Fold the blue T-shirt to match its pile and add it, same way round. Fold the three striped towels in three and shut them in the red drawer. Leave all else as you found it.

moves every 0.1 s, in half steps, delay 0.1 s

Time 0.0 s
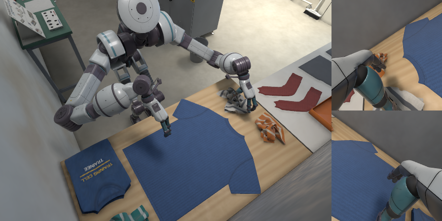C555 R494736393500600500557500418119t521486652i530630654m506630655e374726395 L623761446500600500443499582119t522514652i530370654m506370654e600773559

hold
R498500498500502500500 L499496506
R495502494500504500500 L495488516500502500500
R493504491498508498500 L493480533500504500500
R489506489498512498500 L490472545500506500500
R487508487498516500500 L487466555500510500500
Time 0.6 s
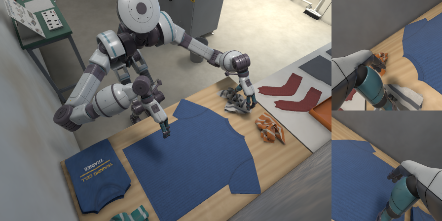C555 R493736391501600499553499415119t521486652i530630654m506630655e373726395 L622758451500600500445500583119t522514652i530370654m506370654e600772562

R484508483496518500500 L484464564500510500500
R484510479496518498500 L482466570500510502500
R482510480496518498500 L481470572500510502500e508480564
R482510480496520500500 L481474572502510502500e514460585
R482510480496520500500 L479478574502512502500e510458589
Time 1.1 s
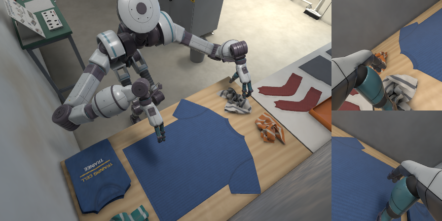C555 R489739386502600497539496408119t521486652i530630654m506630655e371726396 L617750468500600499453501588119t522514652i530370654m506370654e602769576

R482510480496520498500 L477480574500512502500
R482508480496520498500 L475488575500512502500
R482508478496520500500 L473492575500510502500
R482508478496520500500 L473498575502510502500
R482508480496518500500 L471504575502510502500e471516559
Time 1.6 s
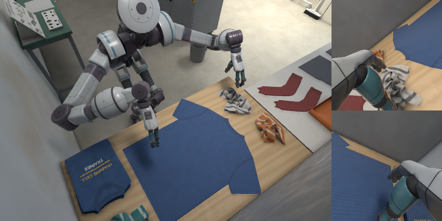C555 R484741380502600493521493402119t521486652i530630654m506630655e369727397 L611746488501600499462501592119t522514652i530370654m506370654e601763598

R480508478496516500500e492492503 L471508573502510502500e466530549
R480510478498516500500e488478501 L469512573502510502500e460538544
R482508478498516500500e488478501 L469516573502508502500e458532550
R482506480496516500500 L471518573502508502500e456518564
R482506480496516502500 L470522571502510502500e454514569
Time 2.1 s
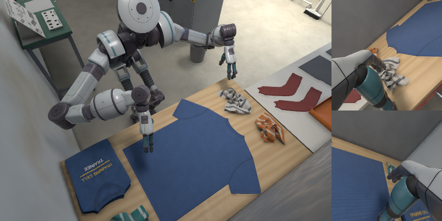C555 R479743374501600491506491401119t521486652i530630654m506630655e366724397 L603748507501600499470501595119t522514652i530370654m506370654e591771612

R482506480496516502500 L468524569502510502500e448514569
R482508480498516500500e494492501 L468530567502508502500e442522564
R482506482498516500500e492484501 L470532565502508502500e438520564
R482506482496514500500e494484501 L468536565502508502500e433532552
R484504483496514500500e494486501 L469536561502508502500e431540538
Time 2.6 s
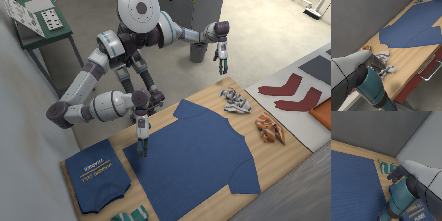C555 R474745369499599489493489401119t521486652i530630654m506630655e365722398 L596755523500600499477501597119t522514652i530370654m506370654e576777630

R486504483498512500500e496486500 L473536555502508502500e434524546
R489504487498510500500e496486500 L478530542502506500500e444506547
R491504491e498486500 L483524532502504500500e455508532
R495502494500504502500e498488500 L490514519
hold
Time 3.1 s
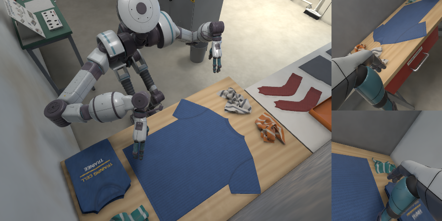C555 R471746365498599486483486402119t521486652i530630654m506630655e363719398 L588763537501600500483501599119t522514652i530370654m506370654e560784640

hold
hold
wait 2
R500500500
L500502500
Re496490502 Le490496501
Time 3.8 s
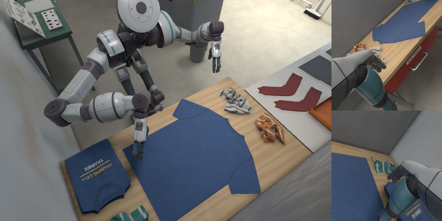C555 R471746365497599487482486403119t521486652i530630654m506630655e364718398 L588763537500600500483500599119t522514652i530370654m506370654e558784641

R500502500e494482505 Le482492502
Re495480507 Le480488502
Re495482507 Le478490504
Re495480507 Le476488504
Re495478507 Le474484502
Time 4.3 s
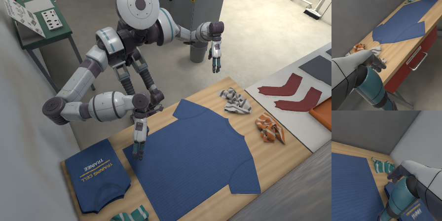C555 R471746365497599487482486403119t521486652i530630654m506630655e363714399 L588764537500600500483500599119t522514652i530370654m506370654e554782641

R500502500e495476507 L500502500e470484503
Re495474507 Le468482503
Re495472507 Le468480503
R500502500e495472507 Le468480503
Re495472507 Le470480501
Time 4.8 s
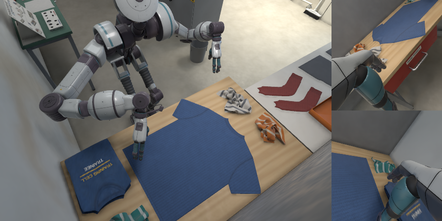C555 R471746365497599487482487403119t521486652i530630654m506630655e362707401 L588764538500600500483500599119t522514652i530370654m506370654e547777642

Re497472506 Le470480501
Re497472506 Le470478501
Re497470506 Le470476501
Re497470508 Le470476501
Re499470508 Le470474501
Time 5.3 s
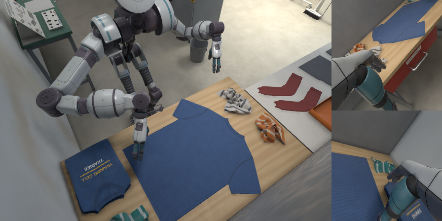C555 R471746365497599487482486403119t521486652i530630654m506630655e361700402 L588764538500600500483500599119t522514652i530370654m506370654e539771642

Re499468508 Le470474499
R500500500e499466508 Le470474499
Re499466508 Le472474497
Re501466508 L500498500e472474497
R500500500e501470508 Le476476496
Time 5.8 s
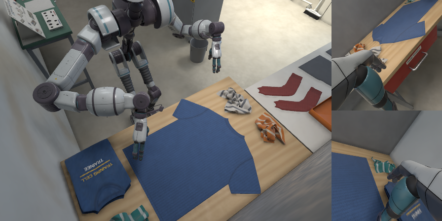C555 R471746365497599487482487402119t521486652i530630654m506630655e361691404 L588764538500600500483500599119t522514652i530370654m506370654e532765642

R500498500e501476506 Le482480498
R500500500e499482506 L500500500e488486499
R500496500e498486504 Le492490499
R500494500498500498500e498488502 L500496498
Re498496502
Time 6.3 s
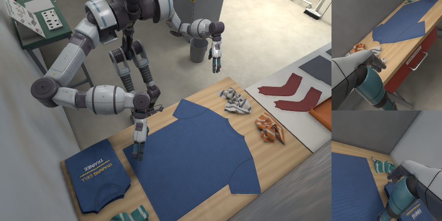C555 R470746365497599487482487402119t521486652i530630654m506630655e362685406 L588764538500600500483500599119t522514652i530370654m506370654e527760642

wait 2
L500500500
hold
R500498500
hold
R502502502502500498500
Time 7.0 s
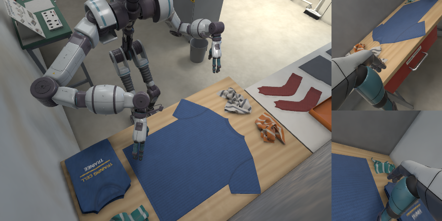C555 R470746365498599486482486403119t521486652i530630654m506630655e361685406 L588764538500600500483500599119t522514652i530370654m506370654e526760642

R506504503506502495500
R511508507507502493500
R513510509509502491500
R515514513511504489500
R519516514513504485500
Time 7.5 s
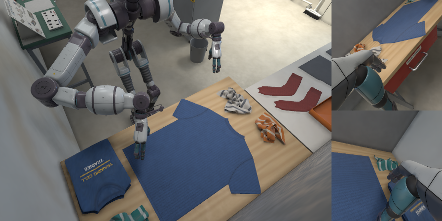C555 R473748367503600492480493402119t521486652i530630654m506630655e362686406 L588764538500600500483500599119t522514652i530370654m506370654e527760642

R524518518516506482500e500520504
R528516520518508480500e500524504
R530520525522508478500e499524506
R533518527524510476500e497524506
R535514527526512474500e497524508
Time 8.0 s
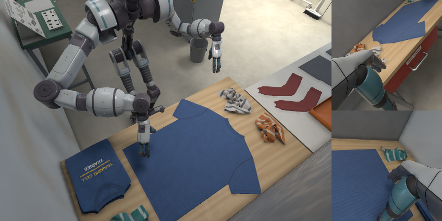C555 R481753373520598508474513404119t521486652i530630654m506630655e362691407 L588763538500600500483500599119t522514652i530370654m506370654e527760642

R539514529529514471500e497528508
R541508530531516467500e495528511
R543510532535518467500e493532511
R545500532537520464500e493532513
R545494530539524464500e493534515
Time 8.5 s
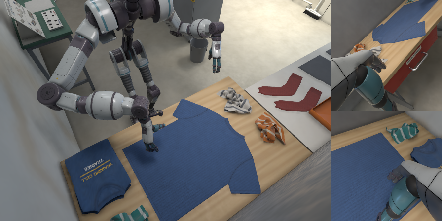C555 R493755383548582529469547417119t521486652i530630654m506630654e361698409 L588763538500600500483500599119t522514652i530370654m506370654e527760642

R545488526543526462500e492536517
R544482522544528460500e490538519
R539474514546532460500e488540521
R537464507550534459500e486540521
R532458499554536459500e486540523
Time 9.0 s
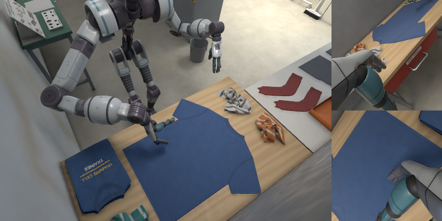C555 R506749389580546538475584452119t521486652i530630654m506630654e359708413 L588763538500600500483500599119t522514652i530370654m506370654e526760642

R525452492558538458500e482540528
R521444484560540456500e481538530
R512442477564540454500
R503436470568542454500
R493434463572542453500
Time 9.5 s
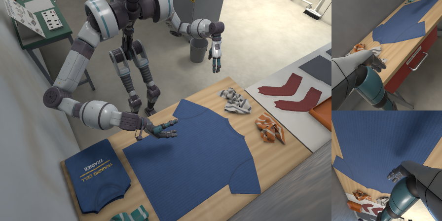C555 R513733384599494516505599510119t521486652i530630654m506630654e355718420 L588763538500600500483500599119t522514652i530370654m506370654e527760642

R484436459572540453500e473532537
R478440456572538455500e473528535
R472444452572538455500e475526532
R471454450572538455500e479530534
R471464448570538455500e487534533
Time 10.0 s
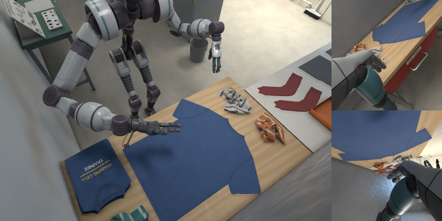C555 R507716370585463464552564557119t521486652i530630654m506630654e348725429 L588764538500600500483500599119t522514652i530370654m506370654e526760642

R475476452566538458500e497538532
R484496457563538462500e507544530
R493508467557538467500e517548527
R500526478552536473500e526552526
R505538489548534479500e530552525
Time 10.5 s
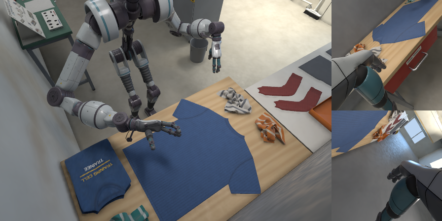C555 R501713357553474419584506553119t521486652i530630654m506630654e348733435 L588763538500600500483500599119t522514652i530370654m506370654e527760642

R508550497547532486500e534550523
R504558504549530491500e534546523
R497562506552528493500e528540522
R485564507554526495500e522534522
R470564507558526495500e514528521
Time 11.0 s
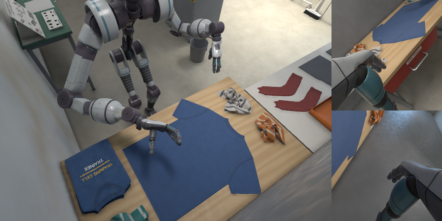C555 R500729355527511404595479524119t521486652i530630654m506630654e355745441 L588763538500600500483500599119t522514652i530370654m506370654e527760642

R454560504560528493500
R442558503561530490500
R430554502561532488500
R422548505561532486500
R418540508559534487500
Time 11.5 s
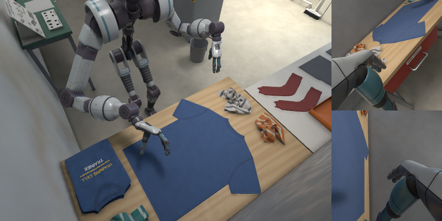C555 R484747357507559420593468484119t521486652i530630654m506630654e355750447 L588763538500600500483500599119t522514652i530370654m506370654e527760642

R417532512555534487500
R419526515551534485500
R423520519549534487500
R430516521545532488500
R436510522541530490500
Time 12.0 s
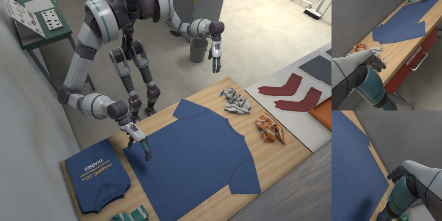C555 R463756363498590456578474443119t521486652i530630654m506630654e349750452 L588763538500600500483500599119t522514652i530370654m506370654e527760642

R442508525537526493500
R448504525531524493500
R454504524528522495500e483494508
R460502522526518496500e484490503
R466500519522516498500
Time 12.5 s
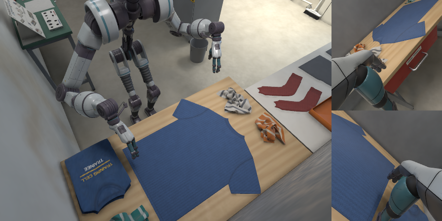C555 R449759371499599485562489422119t521486652i530630654m506630654e345750457 L588763538500600500483500599119t522514652i530370654m506370654e527760642

R474498519518514498500
R479498516514510499500
R483498512512508499500
R489500507508506499500
R494500503
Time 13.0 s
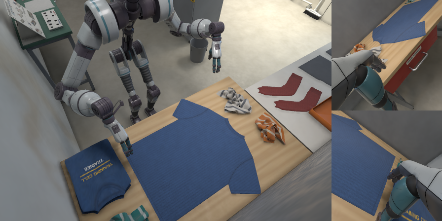C555 R442758375500600499553499415119t521486652i530630654m506630654e342749458 L588763538500600500483500599119t522514652i530370654m506370654e527760642

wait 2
R500500500
hold
Rt500502501i500498501m500497500 L500500496t500498501i500502501m500502500
R500502500t500505501i500494501m500494500 L501500486t500495501i500506501m500506500
R502506500t500508501i500492501m500491500 L501500470500498500500t500492501i500508501m500509500
R502510498t500510501i500491500m500490500 L500500454500494500500t500490501i500509500m500511500
